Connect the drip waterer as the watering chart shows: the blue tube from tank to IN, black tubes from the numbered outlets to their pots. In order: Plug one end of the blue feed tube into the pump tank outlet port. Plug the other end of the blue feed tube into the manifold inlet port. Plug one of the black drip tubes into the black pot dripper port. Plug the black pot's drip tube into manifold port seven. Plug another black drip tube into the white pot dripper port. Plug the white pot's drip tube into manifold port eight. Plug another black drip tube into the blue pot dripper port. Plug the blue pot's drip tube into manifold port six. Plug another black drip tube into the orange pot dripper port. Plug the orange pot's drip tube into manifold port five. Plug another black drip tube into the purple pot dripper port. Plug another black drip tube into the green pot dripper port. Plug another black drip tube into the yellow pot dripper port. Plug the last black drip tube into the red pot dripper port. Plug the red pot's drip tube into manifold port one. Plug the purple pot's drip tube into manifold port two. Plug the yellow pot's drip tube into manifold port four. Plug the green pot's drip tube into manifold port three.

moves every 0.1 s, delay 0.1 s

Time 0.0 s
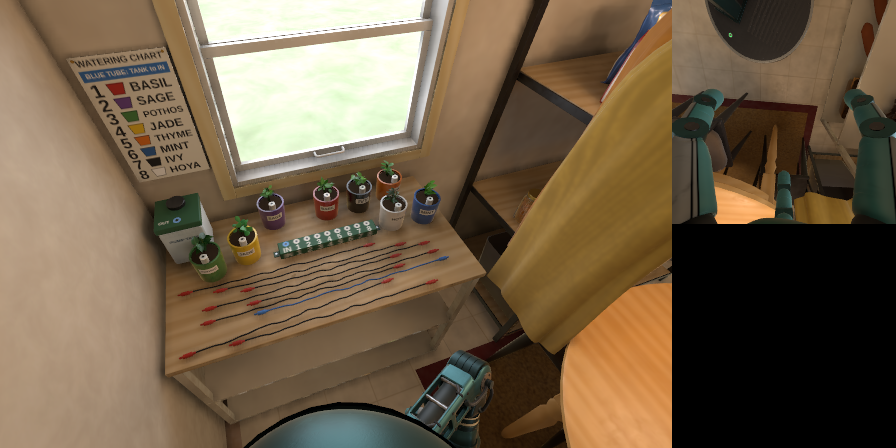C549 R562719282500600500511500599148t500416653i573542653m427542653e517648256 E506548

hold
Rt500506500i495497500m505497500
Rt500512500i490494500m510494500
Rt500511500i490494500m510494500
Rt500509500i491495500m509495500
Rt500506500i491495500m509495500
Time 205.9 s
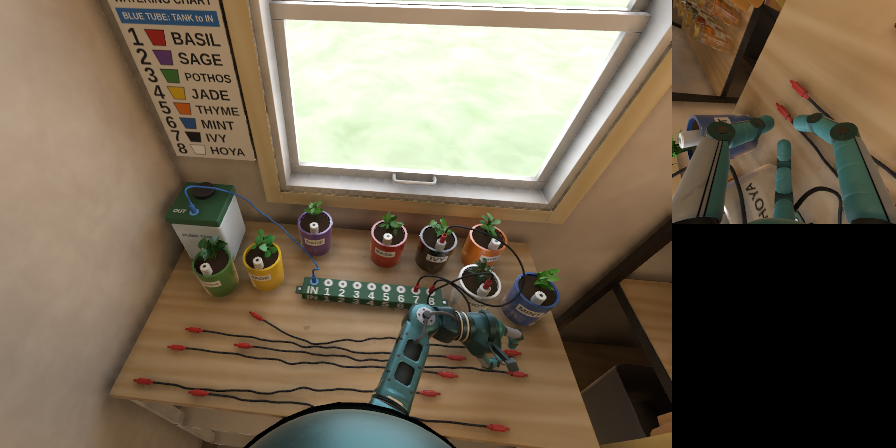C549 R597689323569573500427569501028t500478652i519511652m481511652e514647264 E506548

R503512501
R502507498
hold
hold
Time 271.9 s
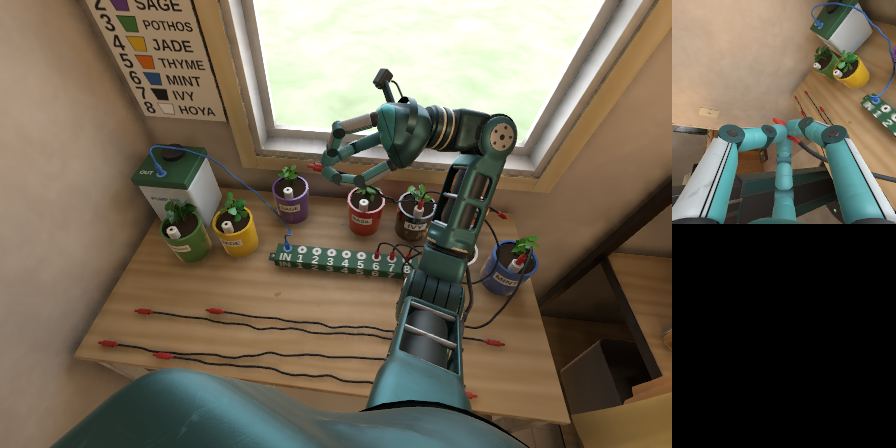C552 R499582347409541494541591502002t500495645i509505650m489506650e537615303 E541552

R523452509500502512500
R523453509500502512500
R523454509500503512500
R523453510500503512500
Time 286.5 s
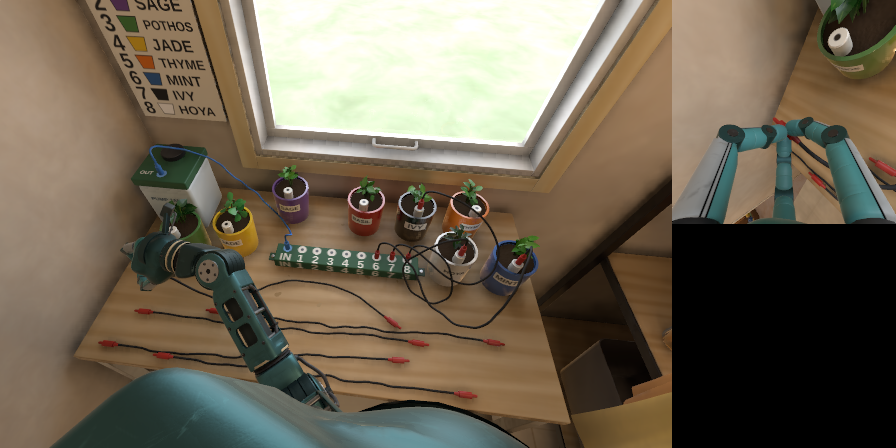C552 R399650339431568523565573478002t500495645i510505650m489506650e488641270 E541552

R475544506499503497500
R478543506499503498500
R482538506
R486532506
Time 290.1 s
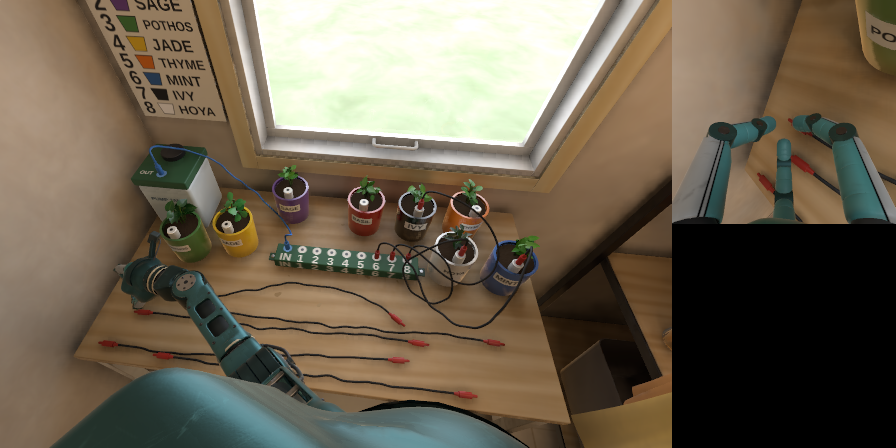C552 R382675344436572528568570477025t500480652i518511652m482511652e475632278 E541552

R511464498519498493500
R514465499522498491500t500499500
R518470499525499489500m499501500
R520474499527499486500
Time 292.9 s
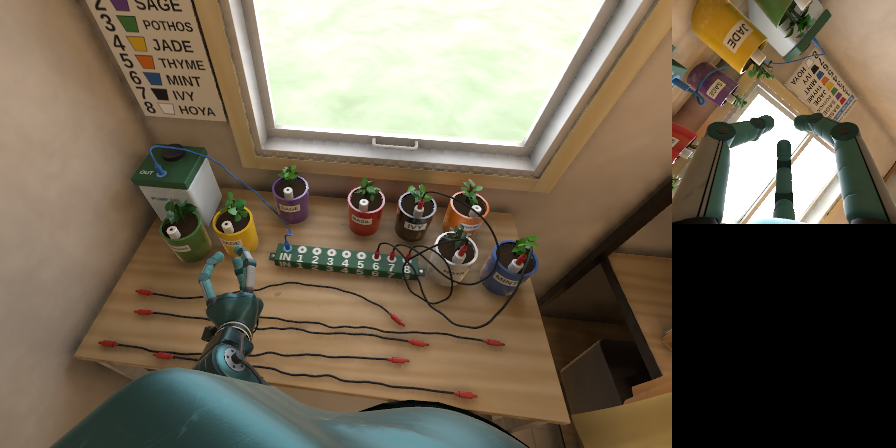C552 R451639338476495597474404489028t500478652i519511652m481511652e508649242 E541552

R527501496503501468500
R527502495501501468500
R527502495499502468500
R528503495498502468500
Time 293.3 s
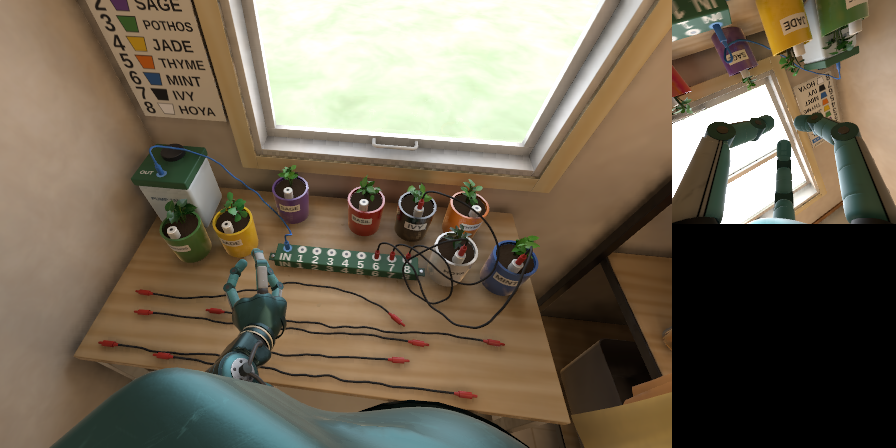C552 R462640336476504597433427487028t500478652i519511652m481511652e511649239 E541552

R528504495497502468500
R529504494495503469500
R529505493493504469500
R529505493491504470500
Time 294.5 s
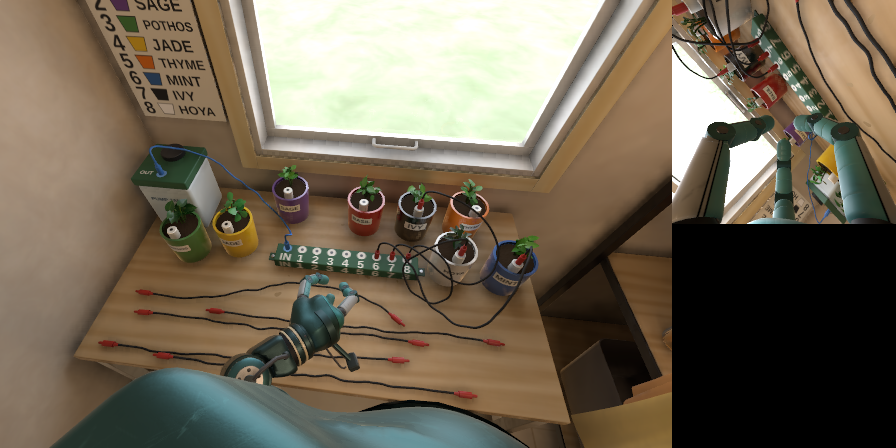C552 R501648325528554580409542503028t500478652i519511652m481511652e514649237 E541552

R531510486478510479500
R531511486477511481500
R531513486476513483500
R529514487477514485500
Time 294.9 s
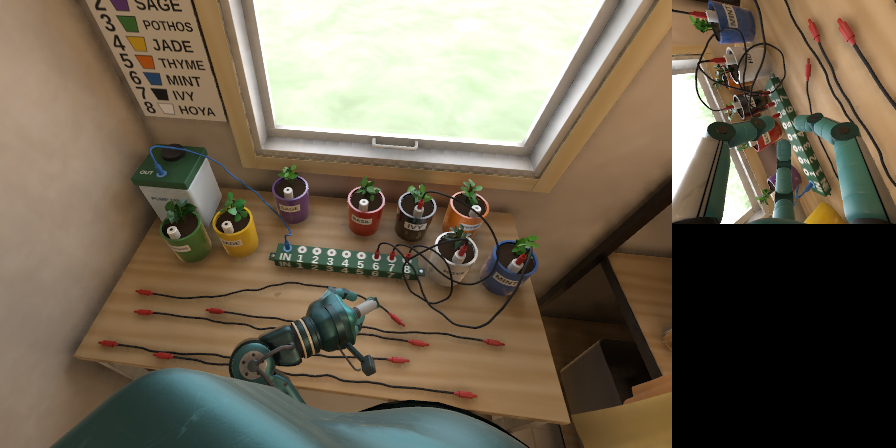C552 R515653318555564554425566498028t500478652i519511652m481511652e511649239 E541552

R518510492485510491500
R507504497494504497500
hold
hold
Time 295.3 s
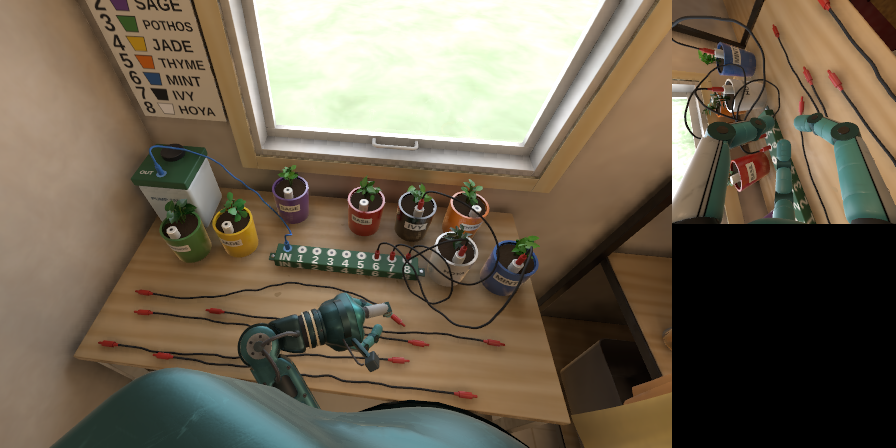C552 R522656315567565535432573493028t500478652i519511652m481511652e509649241 E541552

R513512497492508498500
R526525495483517496500
R530533498484522499500
R526535503491521503500
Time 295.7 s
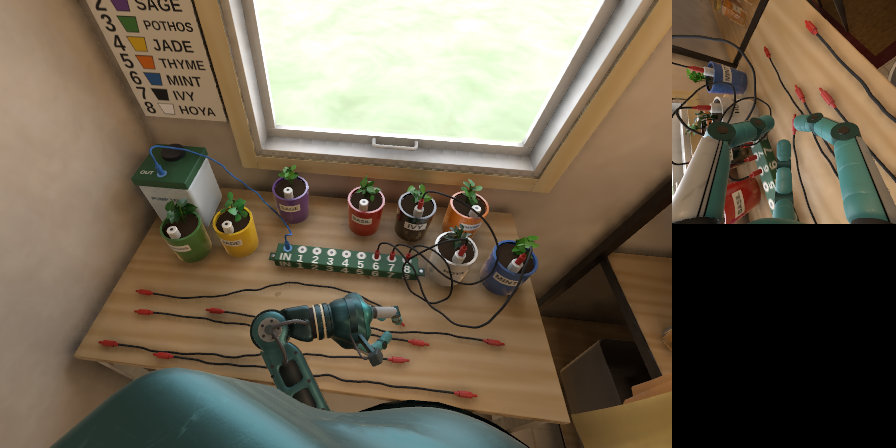C552 R529663313573567514433574493028t500478652i519511652m481511652e507649245 E541552

R519533505497517505500
R514529505500512505500
R508522503501506503500
R504516500
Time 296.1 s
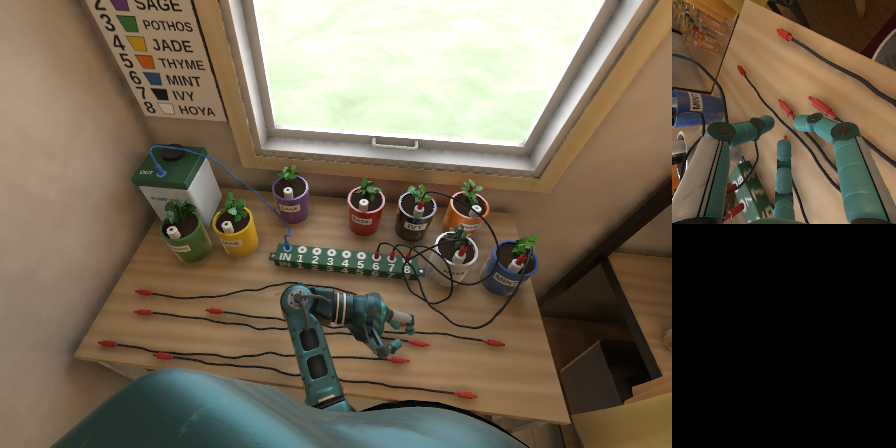C552 R537677314570572495429570505028t500478652i519511652m481511652e505648254 E541552

R501509499
hold
R500500500
hold
hold
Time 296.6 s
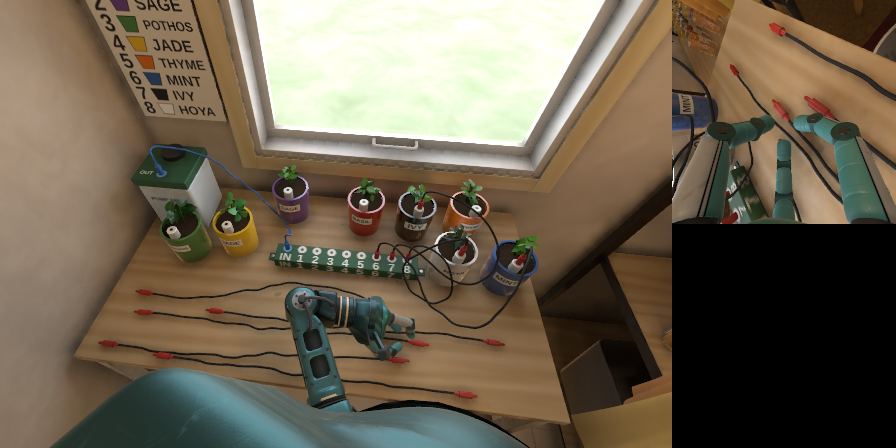C552 R537680314569572495428570505028t500478652i519511652m481511652e505648255 E541552

R507503499
R514507497500499501500
R518509496
R517509496
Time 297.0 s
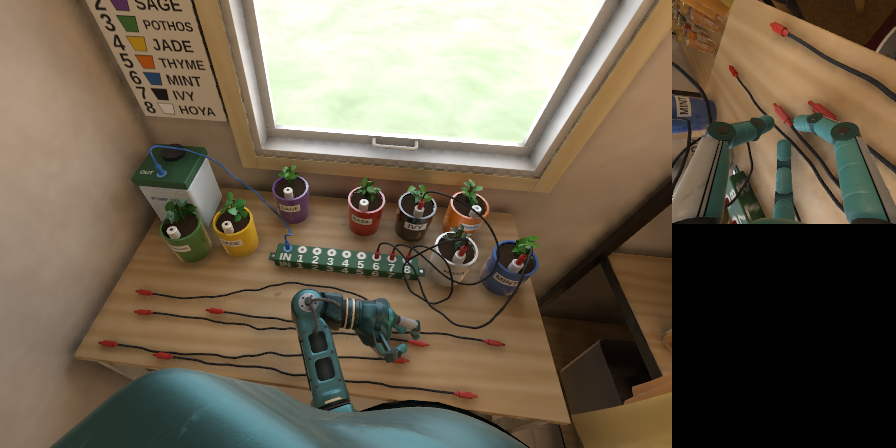C552 R541682313569572496428569505028t500478652i519511652m481511652e506648253 E541552

R515510498
R511510499
R508509499i501500501
R505509498
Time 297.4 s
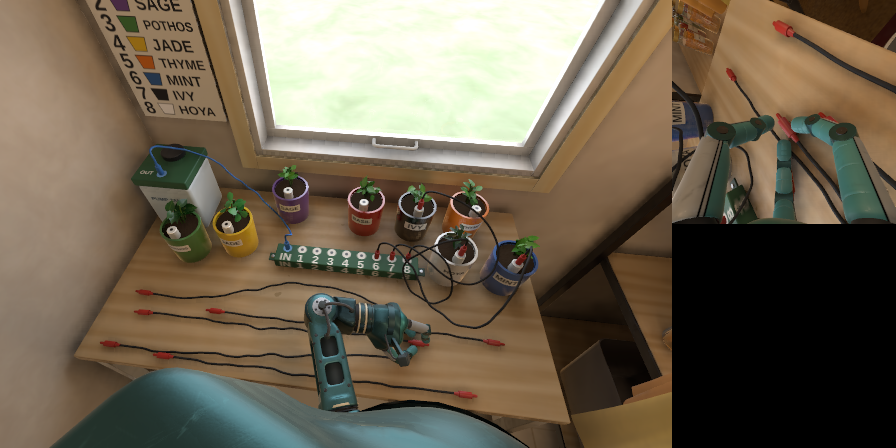C552 R547685313569573496428569505026t500478652i516509651m481511652e507648252 E541552

R503506498
Ri502501501
hold
Ri503502501
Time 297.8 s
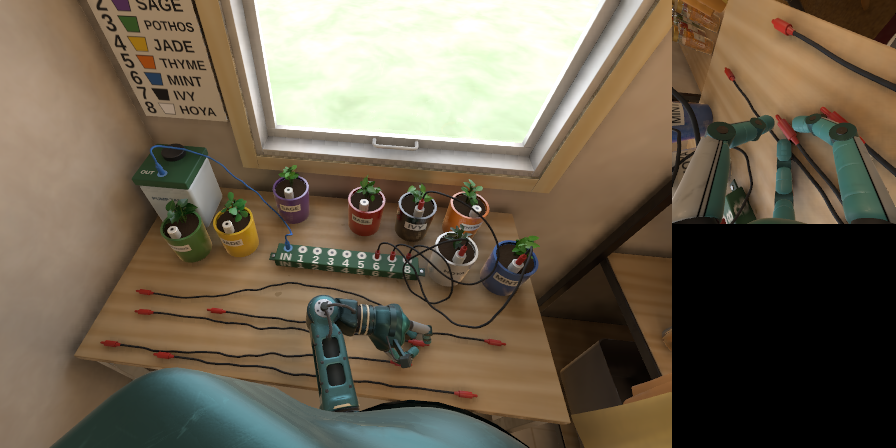C552 R548686313569572497428569505026t500478652i518510651m482511651e508648252 E541552

Ri503502502m498501502
Rt500502500i500500501m500500501
Rt500505500i498499501m502499501
Ri497499501m503498501
Rt500505500i497498501
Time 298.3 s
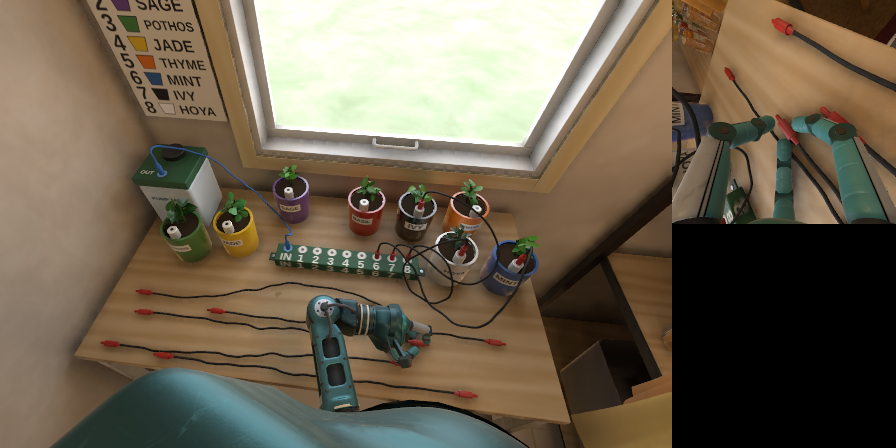C552 R548686313569572497428569505023t500480652i517510652m483510652e508648252 E541552

Rt500505500i497498501m503498501
Rt500505500i497498501m503498501
Rt500505500i501501500m499501500
Rt500504499i495497498m505497498
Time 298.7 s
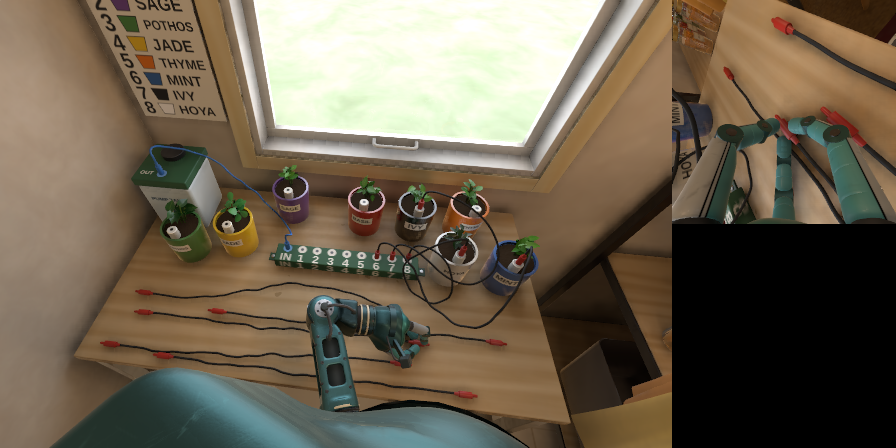C552 R548686313569572497428569505013t500486652i513507652m486508652e508648251 E541552

Rt500513493i481489489m518490490
Rt500523484i469482476m531482477
Rt500527479i462478464m538478465
Rt500522483i463479465m537479466
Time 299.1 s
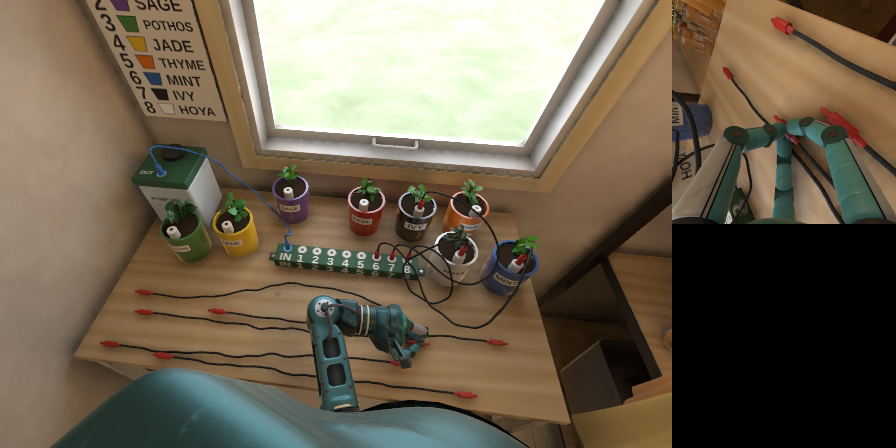C552 R548686313569572497428569505003t500496648i510506652m488507651e508648251 E541552

Rt500517487i465480467m534480469
Rt500512492i469482473m530483475
Rt500509495i472484478m526485480
Rt500505498i477487484m522487485
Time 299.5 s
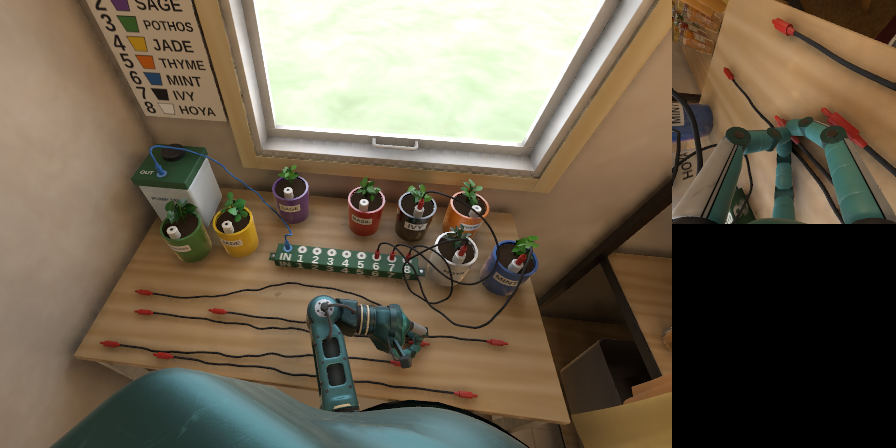C552 R548686313569572496428569505000t500500645i510506651m490506650e508648251 E541552

Rt500504498i478488485m520488486
Rt500496501
Rt500493501
Rt500492501
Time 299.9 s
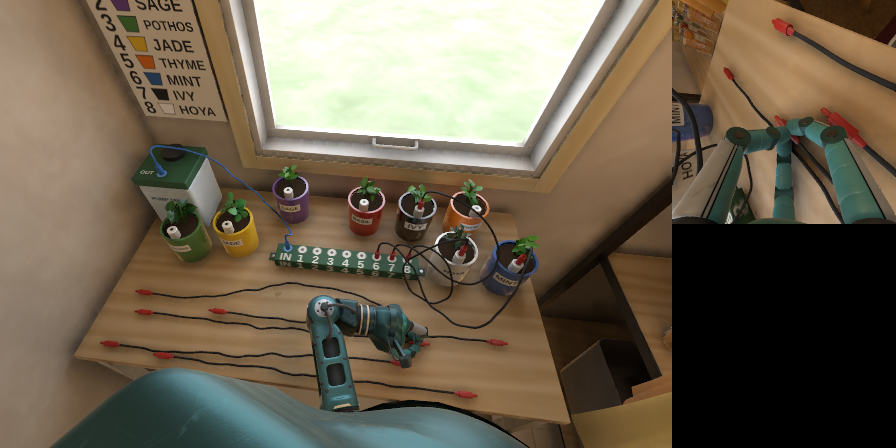C552 R548686313569572496428569505000t500499646i510506652m489506651e508648252 E541552

Rt500498500
Rt500502500
Rt500504500
hold
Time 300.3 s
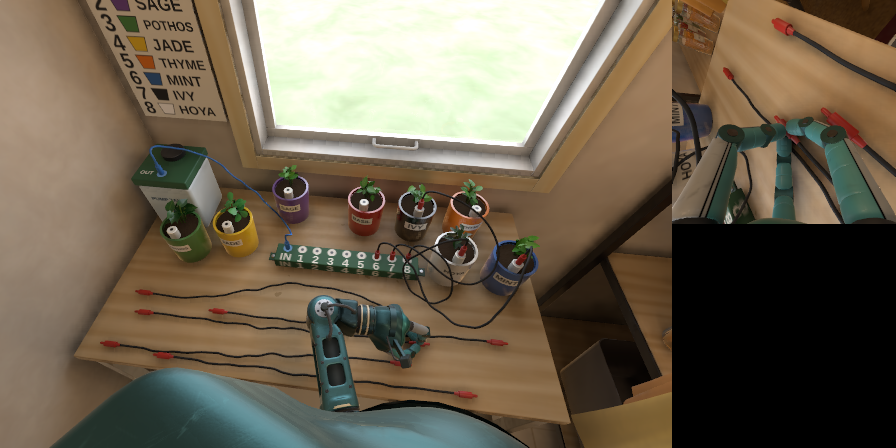C552 R548686313569572496428569505004t500494646i510506652m489506651e508648252 E541552

hold
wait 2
R501500499
R502497498
R507497496
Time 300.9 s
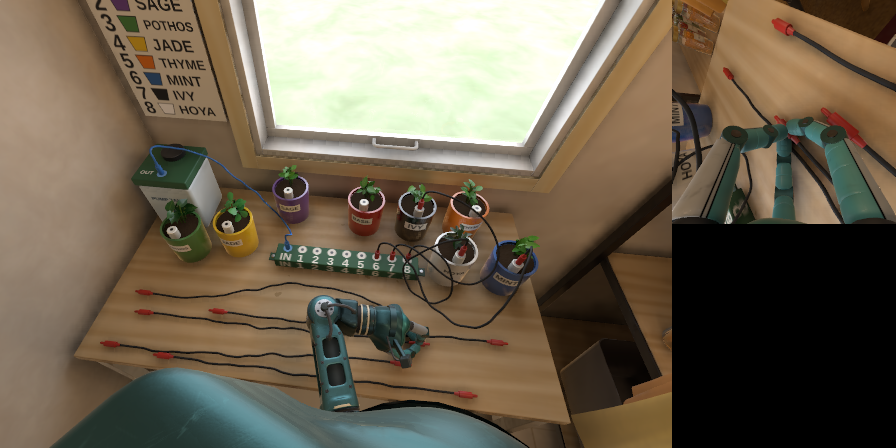C552 R548686313569572496428569505002t500496647i510506652m489506651e508648251 E541552

R511498495
R513499494500501499500
R514500493
R514500493500502499500
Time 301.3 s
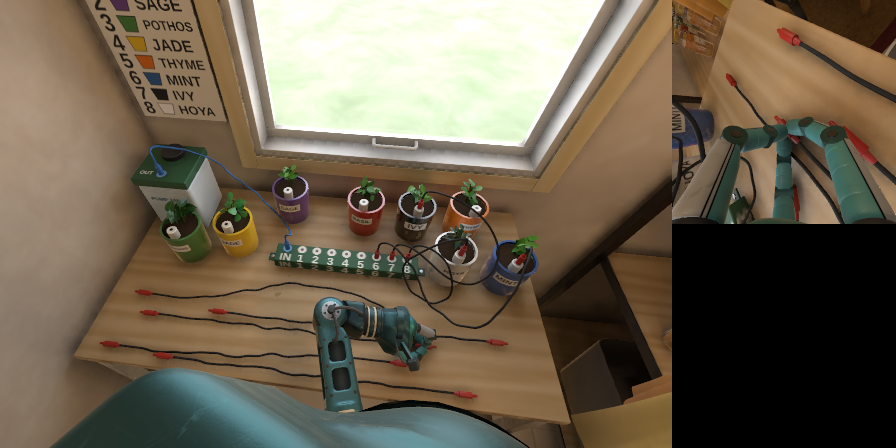C552 R551685311569572495428569505002t500496647i510506652m490506651e508649249 E541552

R513501493
R508502497
R503503499
R500502500
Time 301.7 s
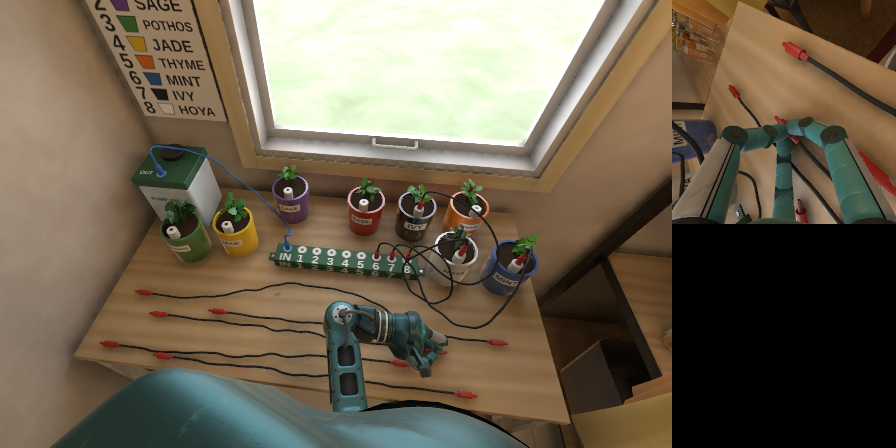C552 R556686308569572494428570506002t500496647i510506652m490506651e509649247 E541552

hold
hold
Ri483490489m516491490
Ri494497497m506497497
Rt500499500i501500500m499500500
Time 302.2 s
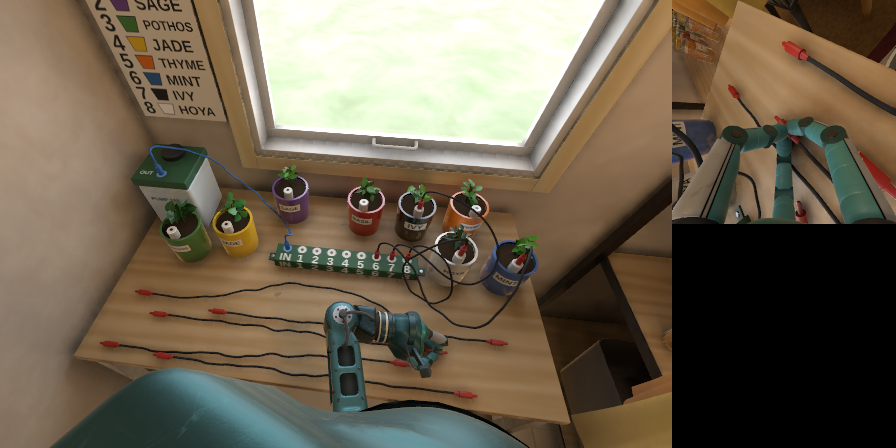C552 R557686308570572494429570506003t500496647i511506652m489506651e509649247 E541552

Rt500498500
Rt500497500i501501499m499501499
R500502500t500497500i501501499m498501499
Rt500493502i505503500m495503501
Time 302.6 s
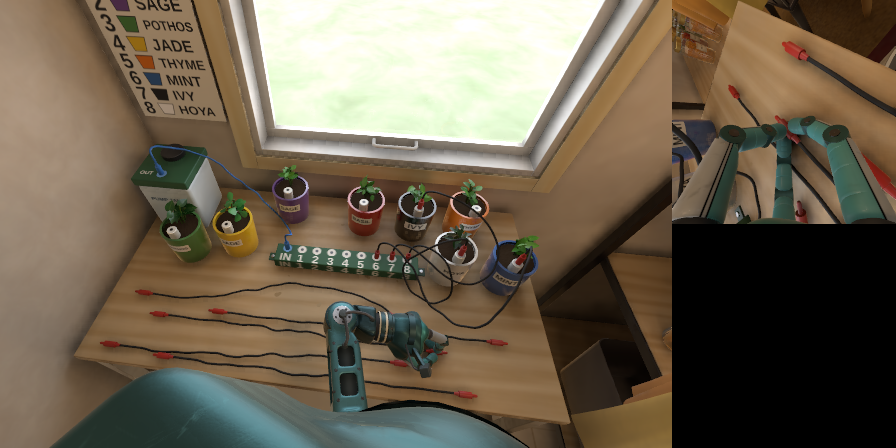C552 R557686308570572494429570506007t500494647i513507652m488507651e509649247 E541552

Rt500489504i507504501m492505502
Rt500489504i508505501m491505502
Rt500491503i509505501m491505502
Ri508505502m491505502
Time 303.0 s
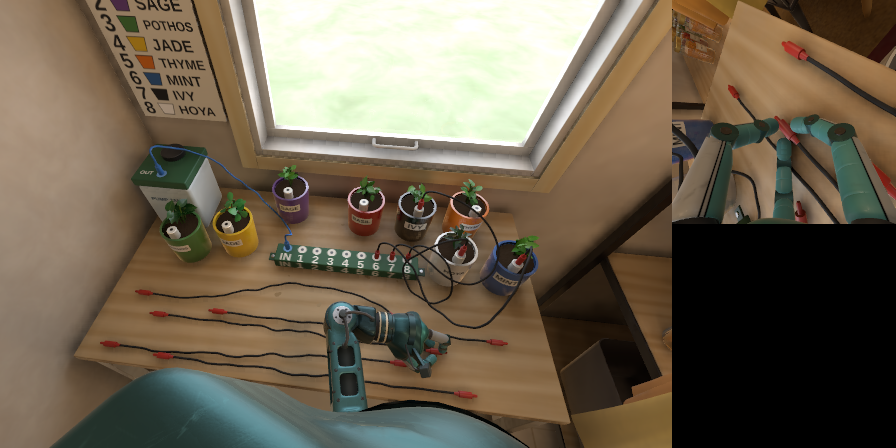C552 R557686308570572494429570506021t500483651i516509651m483510651e509649247 E541552

Rt500497501i507504502
Rt500498501i507504503m492505503
R500501500
R500500500
Rm493504503
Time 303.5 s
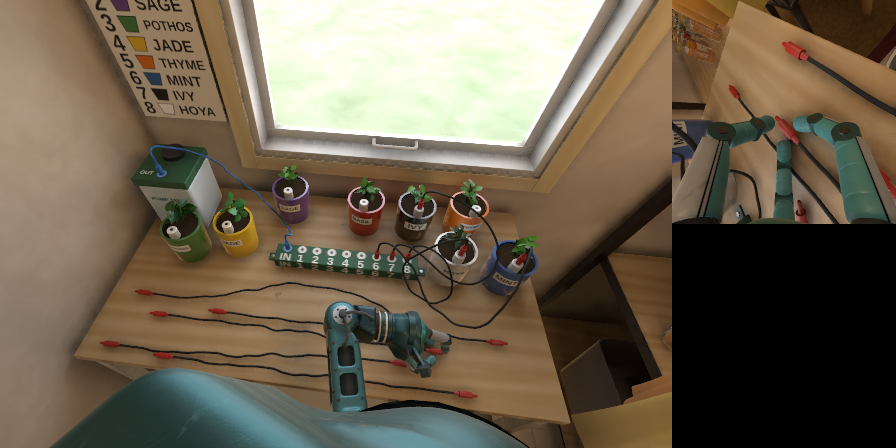C552 R557686308570571494429570507028t500478652i519511651m480511651e509649247 E541552

hold
Ri504503502m494503503
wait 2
R502505500499501501500i503502502
R503507500499502502500m495503502
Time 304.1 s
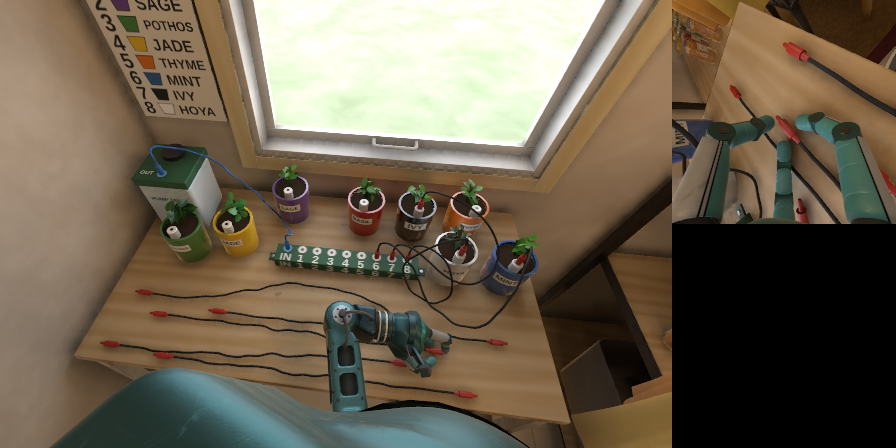C552 R557685308570572494429570507031t500478652i521512652m479512653e509649247 E541552

R503508500i502501502
R503510500
Ri502501502m495503503
Rm495503503
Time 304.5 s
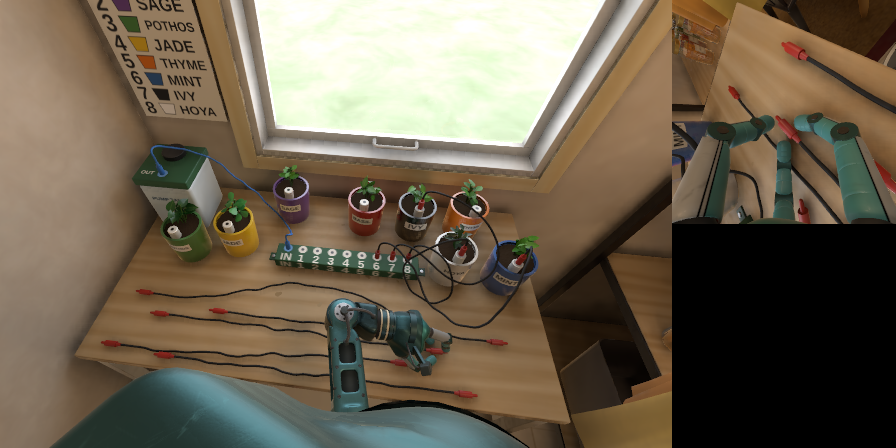C552 R557686309569572493428569508029t500478652i519511652m479512652e510649249 E541552

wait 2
Rt500505500i497498501m502499501
Ri496498500m503498501
Rt500505500i496498500m503498501
Rt500505500i497498501m502499501
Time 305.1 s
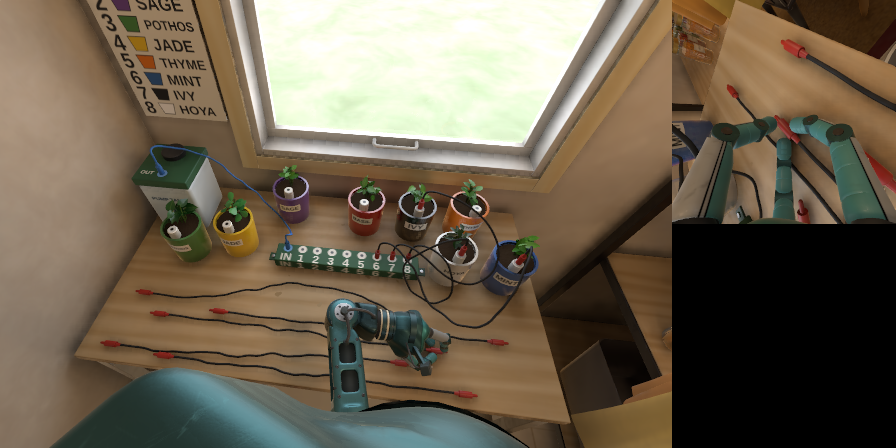C552 R557686309569572493428569508018t500482652i514508651m485509651e510649249 E541552

Rt500505500i501500501m501499502
Rt500505500i503502501m497502502
Rt500503499i497498499m502499500
Rt500513493i483490491m515491492
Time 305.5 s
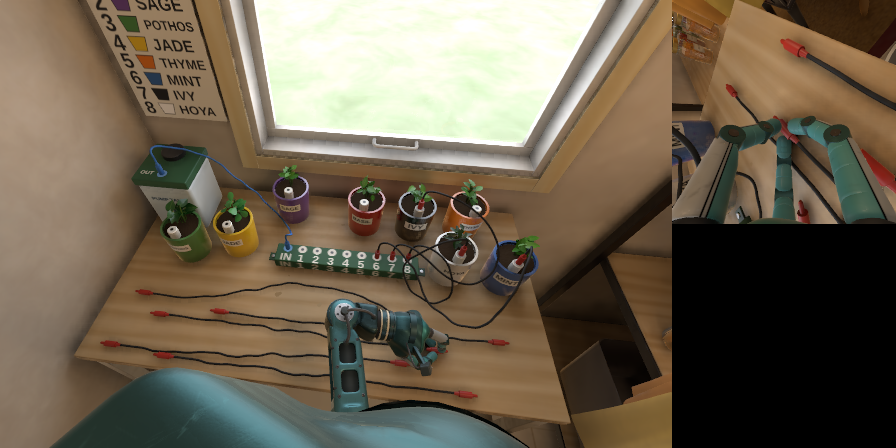C552 R557686309569572494428569508012t500488652i513507651m487508651e510649249 E541552

Rt500523485i470483479m528484480
Rt500528479i463479466m536479468
Rt500524482
Rt500521485i466480469m534480470
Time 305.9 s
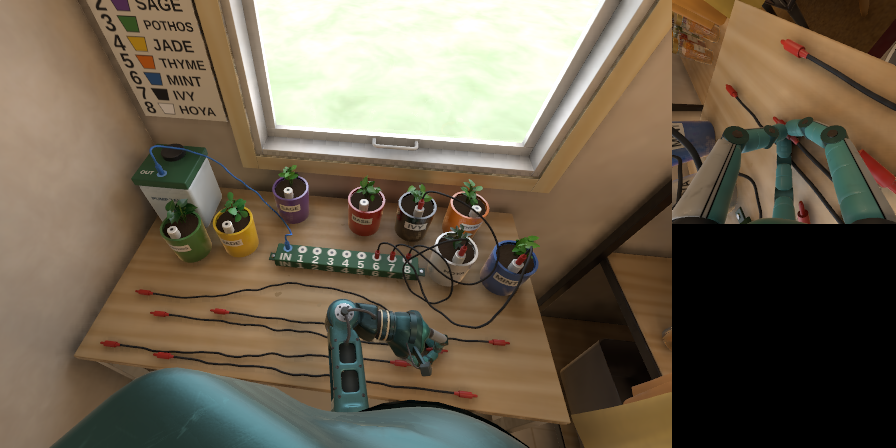C552 R557686309569572493428569508002t500497647i509505650m488507650e510649249 E541552

Rt500515490i470483475m530483476
Rt500511494i474485480m526485481
Rt500507496i478487484m521488485
Rt500493500
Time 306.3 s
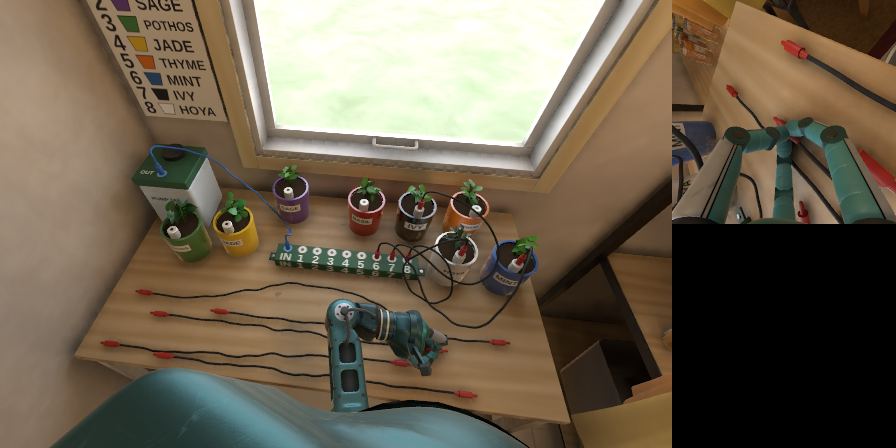C552 R557686309569572493428569508000t500499646i509505651m489507650e510649249 E541552

Rt500491499
Rt500490499m522487485
Rt500499500
Rt500504501
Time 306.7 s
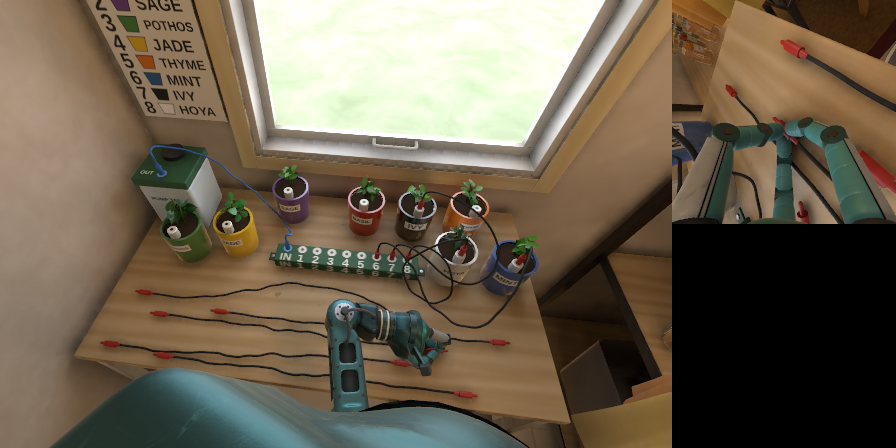C552 R557686309569572493428569508007t500489645i509505650m488507650e509649249 E541552

hold
hold
hold
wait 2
R501505498
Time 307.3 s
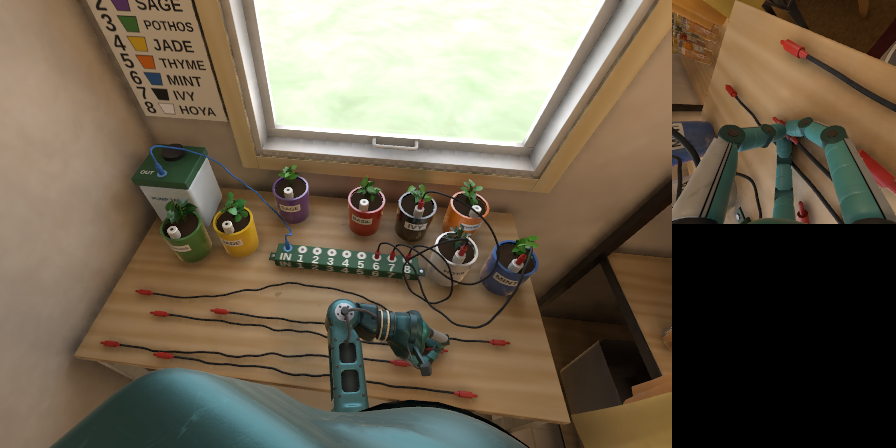C552 R557686309569572493428569508004t500494646i509505650m488507650e509649249 E541552

R501504498
hold
hold
Rt500494506i503502502m497502502
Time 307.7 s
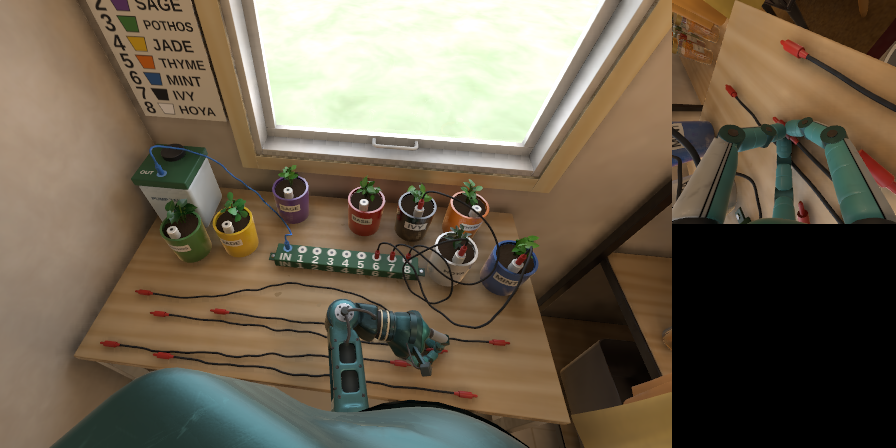C552 R557686308569573493428569508004t500494646i509505650m488507650e509649248 E541552

hold
Rt500496505
Rt500500499i497498499m503498499
Rt500512493i483490490m516491491
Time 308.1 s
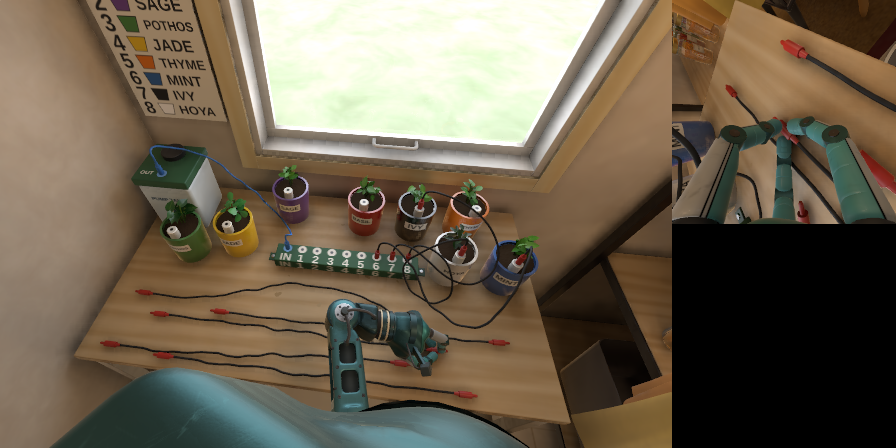C552 R557686309569572493428569508010t500488652i512507652m487508651e509649248 E541552

Rt500523485i470483477m529483479
Rt500527480i463478465m537479467
Rt500522483
hold
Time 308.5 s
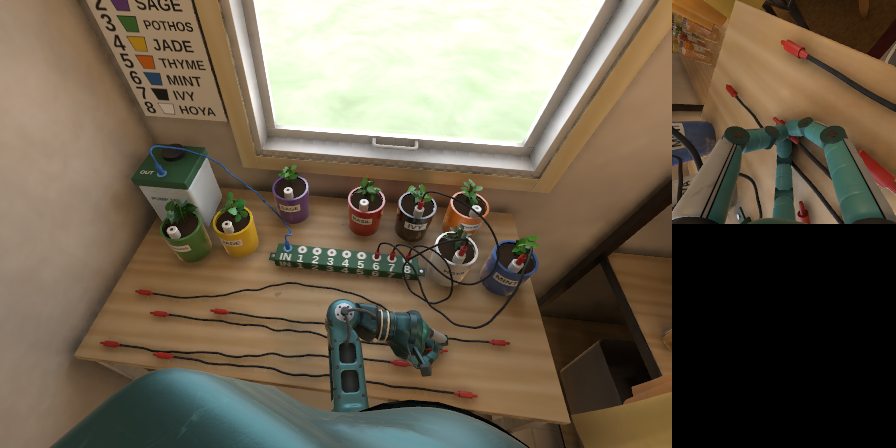C552 R557686309569572493428569508001t500498646i509505651m489507650e509649248 E541552

R501504499t500515489i467481471m532482473
Rt500511493i471483476m528484478
Rt500508496i475485481m524486483
hold
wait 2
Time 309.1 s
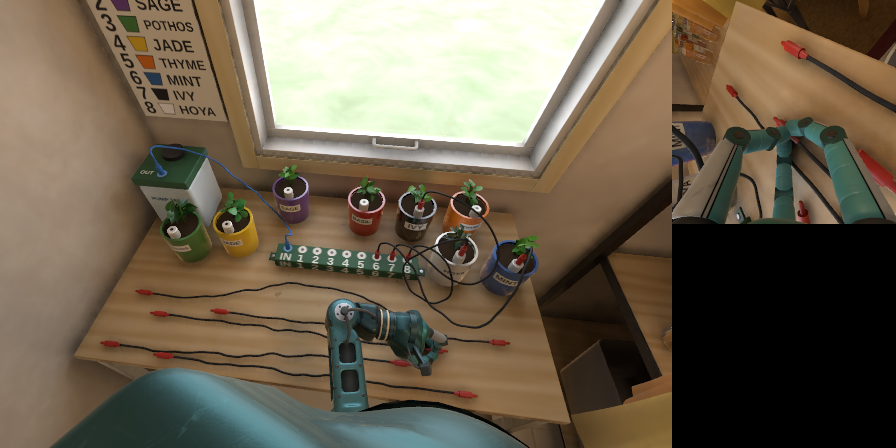C552 R557686309569572493428569508000t500500646i509505651m489507651e509649249 E541552

Rt500494502
Rt500491502
Rt500490503
Rt500498501
Rt500503500m525485482
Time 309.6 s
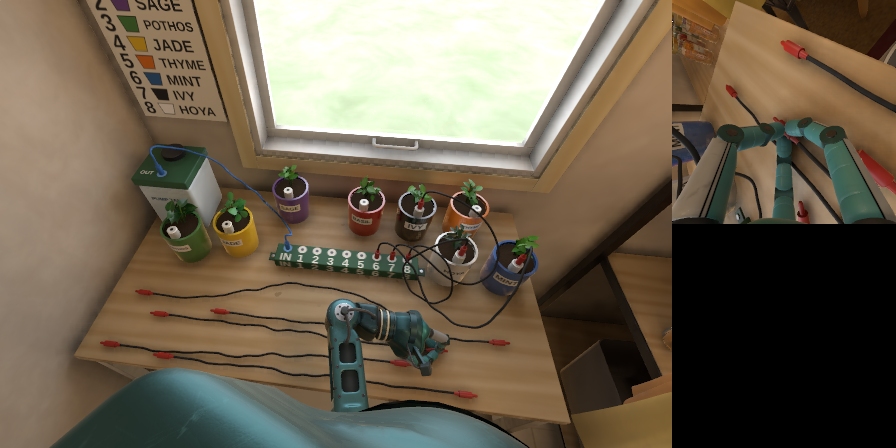C552 R557686309569572493428569507006t500491648i509505651m488507651e509649249 E541552

Rt500505499
hold
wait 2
R501503499i486492492m514492493
Rt500499500i499500500m501500500
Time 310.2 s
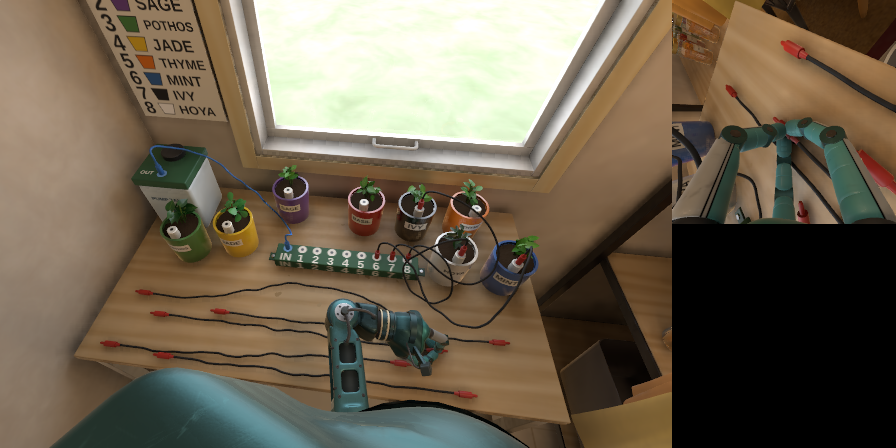C552 R557686309569572493428569507003t500494648i509505651m488507651e509649249 E541552

Ri501500500m499500500
Rt500498500i501501499m499500499
Rt500497500i502501499m499500499
R501502499t500497500i502501500m498501500
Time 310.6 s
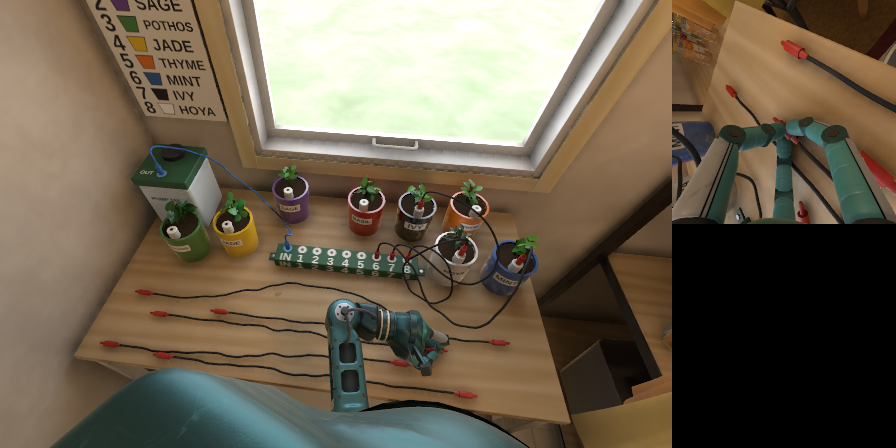C552 R557686308568573493428569507007t500493648i511506651m486508651e509649248 E541552

R501502499t500497500i503501500
Ri502501501
Rm498501501
R501500499i501501501
